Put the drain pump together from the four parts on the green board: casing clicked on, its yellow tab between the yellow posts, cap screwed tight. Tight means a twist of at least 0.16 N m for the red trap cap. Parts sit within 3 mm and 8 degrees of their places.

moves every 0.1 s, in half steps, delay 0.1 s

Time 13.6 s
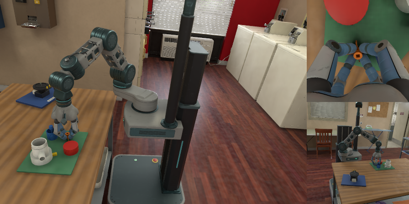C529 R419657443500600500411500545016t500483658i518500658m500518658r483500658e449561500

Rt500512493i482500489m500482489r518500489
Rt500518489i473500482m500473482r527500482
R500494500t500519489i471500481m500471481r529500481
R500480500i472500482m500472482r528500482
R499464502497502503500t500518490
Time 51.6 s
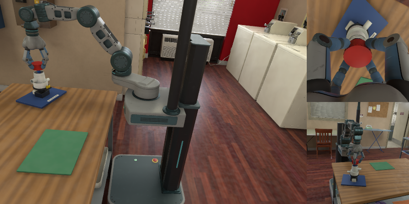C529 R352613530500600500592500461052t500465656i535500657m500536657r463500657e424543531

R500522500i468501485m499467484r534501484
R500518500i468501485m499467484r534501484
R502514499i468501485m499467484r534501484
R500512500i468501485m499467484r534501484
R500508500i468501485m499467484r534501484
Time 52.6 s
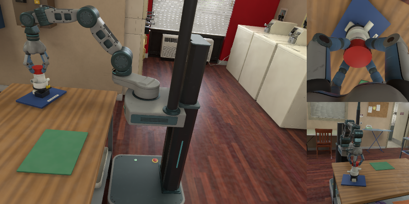C529 R352618530500600501592501461052t500465656i534500657m500536657r463500657e424543531

Ri468501486m498467484r534501484
Ri468501486m498467484r534501484
R501510502498500499500i468501486m498467484r534501484
Ri468501486m498467484r534501484
Ri468501486m498467484r534501484
Ri468501486m498467484r534501484
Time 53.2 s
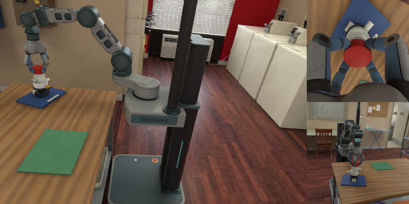C529 R352618530499600501592501461052t500465656i534500657m500536657r463500657e424543532

Ri468501485m498467483r534501483
Ri468501485m498467483r534501483
R498508501i468501485m498467483r534501483
R499506502i468501486m498467484r534501484
R501506502i468501486m498467484r534501484
R503504503i468501486m498467484r534501484
Ri468501486m498467484r534501484
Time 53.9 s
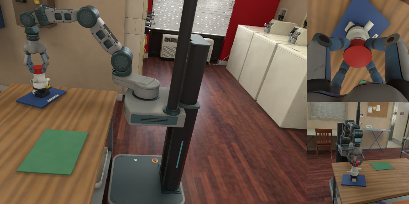C529 R352618530500600500592501461052t500465656i535500657m500536657r463500657e424543532

R500502500i468501485m498467484r534501483
R501496498i468501485m498467484r534501483
R502498499i468501485m498467484r534501483
R502504501496500499500i468501485m498467484r534501484
R502506501493500498500i468501485m498467484r534501484
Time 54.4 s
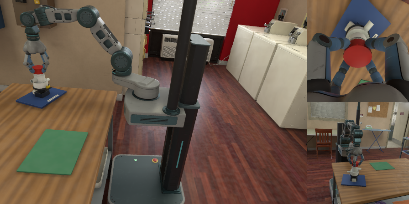C529 R352618530500600500592500461052t500465656i535500657m500536657r463500657e424543532

R502508501491500498500i468501485m498467484r534501484
R502508499493500498500i468501485m498467484r534501484
R502506499493498498500i468501486m498467484r534501484
R501508498i469501486m498467484r534501483
R501510498499500498500i469501486m497467484r535501483
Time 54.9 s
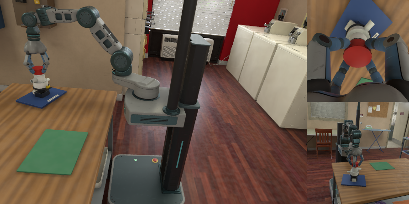C529 R352619530501600495592497462052t500465656i534500657m500536657r463500657e423544535

R501510498504500499500i469501486m497467484r535501483
R501508498506500500500i469501486m497467484r535501483
Ri469501486m497467484r534501483
R500508500502500499500i469501486m497467484r534501483
Ri468501486m497467484r534501484
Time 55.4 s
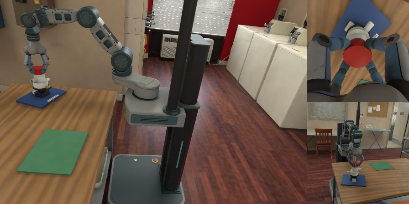C529 R352619530500600498592499461052t500465656i535500657m500536657r463500657e423544533

R499506498499500498500i469501486m497467484r534501484
R500504500i468501486m497467484r534501484
Ri468501486m497467484r534501484
R502500501i468501486m497467484r534501484
Ri468501485m497467484r534501483
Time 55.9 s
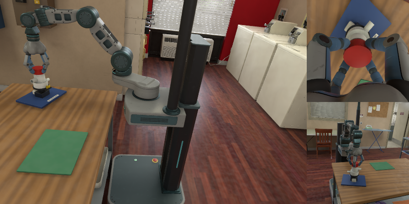C529 R352619530501600498592499461052t500465656i535500657m500536657r463500657e423544533

R502502499i468501485m497467484r534501483
R501498498i468501485m497467484r534501483
R503500497i468501486m497467484r534501484
R504502499i468501486m497467484r534501484
R504506499i468501485m497467484r534501483
R502508499i468501485m497467484r534501483
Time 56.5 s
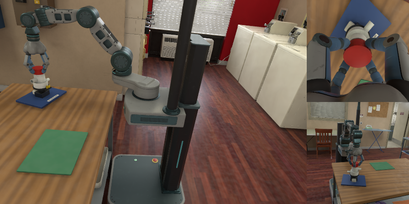C529 R352619530500600499592499461052t500465656i535500657m500536657r463500657e423543533

R499508498i468501485m497467484r534501483
Ri468501485m497467483r534501483
Ri468501485m497467483r534501483
Ri468501485m497467483r534501483
Ri468501485m497467484r534501483
R499504498i468501485m497467484r534501483
R499504496i468501485m497467484r534501483
R497502497i468501485m497467483r534501483
R496500499i468501485m497467483r534501483
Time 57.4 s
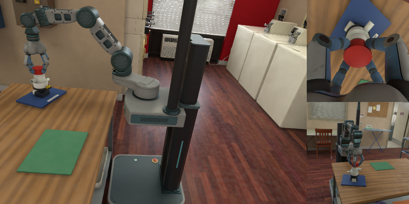C529 R352619530501600499592499461052t500465656i535500657m500536657r464500657e423544533

R498502499t500519493i468501485m497467483r534501483
R496500499i468501485m497467483r534501483
R496498501i468501485m497467483r534501483
R498500501i468501485m497466483r534501483
R498504501i468501485m497466483r534501483
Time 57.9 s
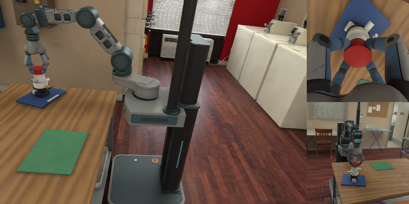C529 R352619530501600499592499461052t500465656i535500657m500536657r463500657e423544533

R500506500i468501485m497466483r534501483
R500508500i468501485m497466483r534501483
R498510501i469501485m497467483r534501483
R499508502i469501485m497467483r534501483
R501506504i469501486m497467484r534501483
Ri469501486m497467484r534501483
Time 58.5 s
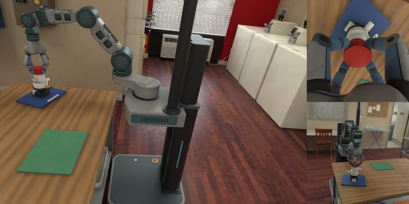C529 R352619530500600499592499461052t500465656i535500657m500536657r463500657e423544533

R500504506i469501486m497467484r534501483
R504502505i469501486m497467484r534501483
Ri469501486m497467484r534501483
R506500505i469501486m497467484r534501483
R503500503i469501486m497467484r535501483
R501502502i469501486m497467484r535501483
R501504502i469501486m497467484r535501483
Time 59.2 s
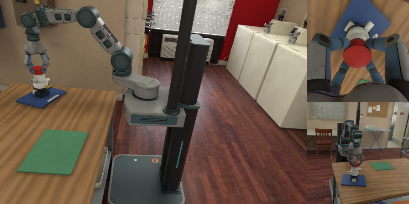C529 R352619530500600498592499462052t500465656i534500657m500536657r463500657e424543533

R501506502i469501486m496467484r534501483
Ri469501486m496467484r534501483
R501508502i469501486m496467484r534501483
R504506501i469501486m496467484r534501483
R504504499i469501486m496467484r534501483
Ri469501486m496467484r534501483
R506502498i469501486m496467484r534501483
R501500498i469501486m496467484r534501483
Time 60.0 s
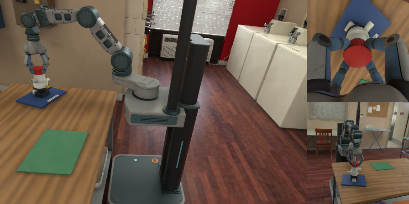C529 R352619530500600499592499461052t500465656i535500657m500536657r463500657e423543533

R501502498i469501486m496467484r534501483
R501504498i469501486m496467484r534501483
R499506498i469501486m496467484r534501483
R499508498i469501486m496467484r534501483
R501508498i469501486m496467484r534501483
R501506496i469501486m496467484r534501483
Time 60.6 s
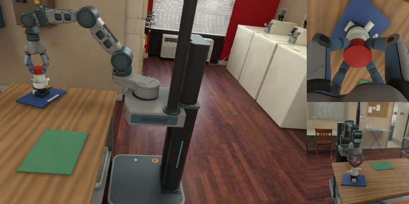C529 R352619530500600499592499461052t500465656i535500657m500536657r463500657e423544533

R498504494i469501486m496467484r534501483
R498504492i469501486m496467484
R498502492i469501486m496467484r535501483
R499500496i469501486m496467484
R499502498i469501486m496467484
R499504498i469501486m496467484r534501483
R499506498i469501486m496467484
Ri469501486m496467484
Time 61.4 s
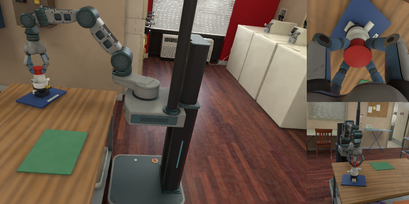C529 R352619530501600499592499461052t500465656i535500657m500536657r464500657e423544533

R499508496i469501486m496467484
R495506497i469501486m496467484
R493504498m496467483
R494504495i469501486m496467484
R493502498t500518494i469501486m496466484r535501483
R496500499i469501486m496466484
R498502501i469501486m496466484
R498506501i469501486m496466484r535501483
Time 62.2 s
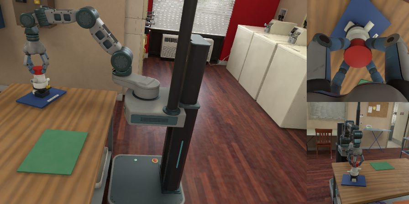C529 R352619530501600499592498461052t500465656i535500657m500536657r464500657e423544533

Ri469501486m496466483r534501483
R498508501i469501486m496466483r534501483
Ri469501486m496466483r534501483
R497504503i469501486m496466483r534501483
R495504506i469501486m496466483r534501483
R493504506i469501486m496466483r534501483
R497502505i469501486m496466483r534501483
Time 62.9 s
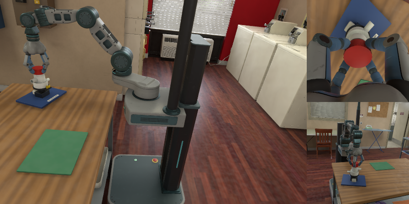C529 R352619530501600499592499462052t500465656i535500657m500536657r463500657e423544533

R499502504i469501486m496466483r534501483
R501504504i469501486m496466483r534501483
Ri469501486m496466483r534501483
R501506502i470501486m496466483r534501483
R501508502i470501486m496466483r534501483
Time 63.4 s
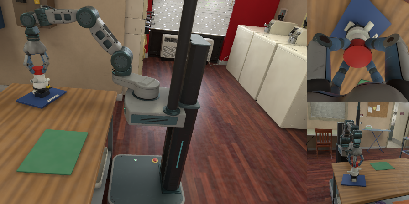C529 R352619530500600499592499461052t500465657i535500657m500536657r463500657e423544533

R502506506i470501486m496466483r534501483
R502504508i470501486m496466483r534501483
Ri470501486m496466483r534501483
R503502510i470501486m496466483r535501483
R504500507i470501486m496466483r535501483
R503502503m496466483r535501483
R503504503i470501487m496467484r535501483
R502506501i470501487m496467484r535501483
R501508502i470501487m496467484r535501483
Ri470501487m496467484r535501483
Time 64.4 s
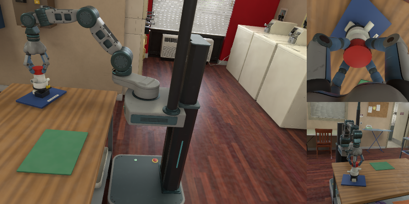C529 R352619530500600499592499461052t500465657i535500657m500536657r463500657e423544533

R503506503m496467483r535501483
R507504504i470501487m496466484r535501483
R508504506i470501487m496467484r535501483
R508502506i470501487m496467484r535501483
R507500502i470501487m496467484r535501483
R504502501i471501487m496467484r535501483
R502506499i470501487m496467484r535501483
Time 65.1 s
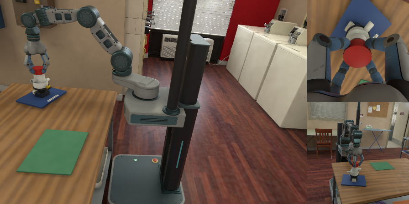C529 R352619530500600499592500461052t500464657i534500657m500536656r463500657e424543533

Ri470501487m496467484r535501483
R502508499i470501487m496467484
Ri470501487m496467484
R506506498i470501487m495467484
R508504498t499519493i470501487m495467484
Rm495467484
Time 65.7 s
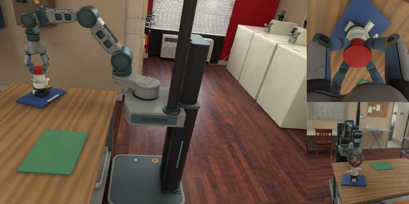C529 R352619530500600499592500461052t500464657i535500657m500536656r463500657e424543533

R507502496m495467484
R505502496m495467484
R501504498m495468484
R501506498m495467484
Rm495467484
R501508498m495467484
R501506496m495467484
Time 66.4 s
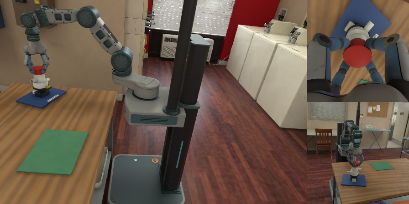C529 R352619530500600499592499461052t500465657i535500657m500536657r463500657e423543533

R502504493m495467484
R502504491m495467484r536500482
R502502491m495467484
R500500492m495467484
R499502496m495467485
R499504496m495467484
R499506496m495467484r535500483
R499508498m495467484
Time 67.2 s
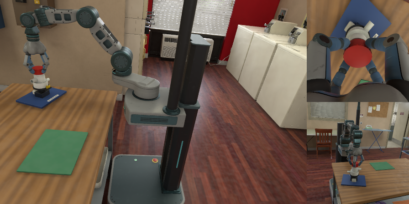C529 R352619530500600499592499461052t500465657i535500657m500536657r464500657e423544532

Rm495467484
R496506495m495467484r534500483
R496504493m495467484
Rm495467484r536500482
R494500493m495467484
R495502497m495467484
R498504499m495467484
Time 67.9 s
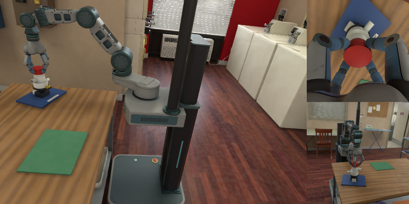C529 R352619530501600499592499461052t500465657i535500657m500536657r464500657e423544532

Rm495467484r534500483
R498506499m495467484
R499508498m495467484
R498506499m495467484
R494504500m495467484
Rm495467484
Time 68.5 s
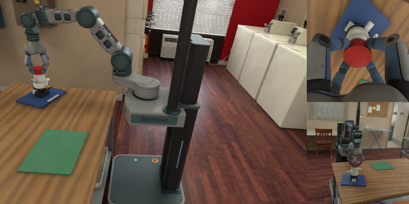C529 R352619530501600499592499461052t500465657i535500657m500536657r464500657e423544532

R492502500m495467484
R494500502m495467484r535500483
R499502502m495467484
R499504502m495467484
R499506502m495466484r534500483
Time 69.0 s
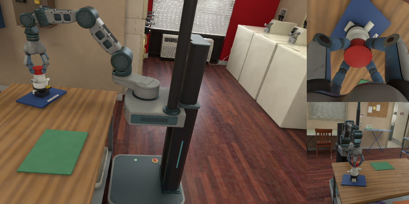C529 R352619530501600499592499461052t500465657i535500657m500536657r464500657e423544533

Rm495466484
R499508502m495466484
R499506502m495467484
R498504507m495467484
R496504507m495467484
Rm495467484
Rm495467484
Rm495467484
Rm495467484
R498504507500508500500m495467484
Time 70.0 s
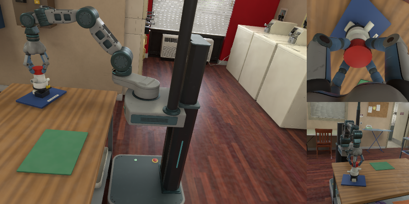C529 R352619530501600499592499462052t500465657i535500657m500536657r463500657e423544533

R498504507500548500500m495467484
R498504507499592498500m495467484
R498504507499616498500m495467484
R495504506499622498500i470501486m495467484
R495504506501622498500i470501486m495467484
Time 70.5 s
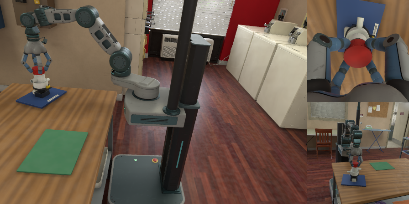C529 R352619530501600498541498409052t500465656i535500657m500537657r464500657e423543531

R495504506501620498500i470501486m495467484r535501482
R495504506499620498500i470501486m495467484r535501483
R496504507499622498500i469501486m495467484r534501484
R494504508501622498500i469501486m495466483
R494504508501622498500i469501486m495466484r535501483
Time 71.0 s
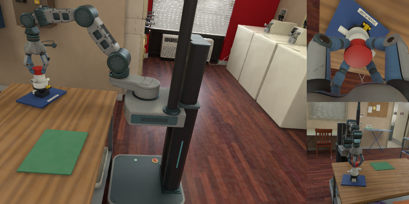C529 R352620530501600498448499415052t500465657i535500657m500536657r464500656e422542528

R494504508500622500500i469501486m495466484
R494506508500620500500i469501486m495467484r534501483
R494506508501620498500i469501486m495467484r533501484
R494504508501622498500i469501486m495467484r533501484
R494506508500622500500i469501486m495467484r533501484
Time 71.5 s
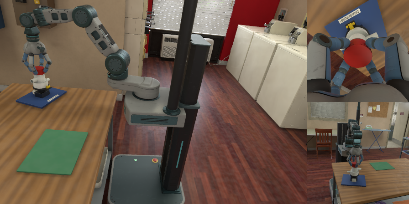C529 R352620530501600499401502517052t500464657i535500658m500536656r464500656e422542523

R495506510500620500500i469501486m495468485r533501484
R495504510501620498500i469501486m495468485
R495506510501622498500m495468485
R497506509502622499500m495468485
R497504509502622499500m495468485
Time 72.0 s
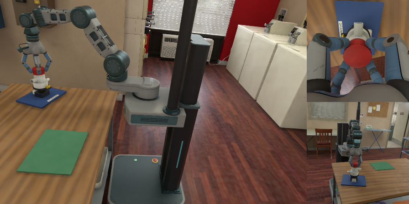C529 R352620530501600498458502591052t500464657i535500657m500535656r464500656e421542521

R497504509501622498500m495468485
R497506509501620498500m495468485
R497506509502620499500m495468485
R497506509502622499500m495468485
R498506509501622498500m495468485
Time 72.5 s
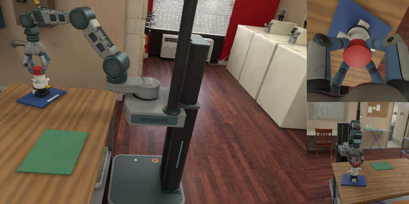C529 R352620530501600498561501580052t500464657i534500657m500536656r463500657e421543518

R498506509501616498500t500515495i477500491m497475490r526500489
R498504509501588498500t500505498i492500497m499491497r509500497
R498504507500556500500t500499500i501500500m500501500r499500500
R498504507500528500500t500497500i503500500m500503500r497500500
R498504507500500500500t500495500i505500500m500504500r497500500
